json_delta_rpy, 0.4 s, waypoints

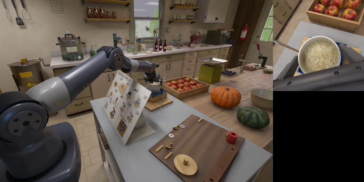R 789 368 144, 53 39 -76, 59 -80 0, 110. Base. Camera 206 -409 541, 43 79 -43, 88 -48 -1

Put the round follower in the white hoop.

{"arm": {"position": {"x": -2.0, "y": -5.2, "z": 56.4}}, "base": {"forward": 0.0, "left": 0.2, "turn_left": 0.0}}
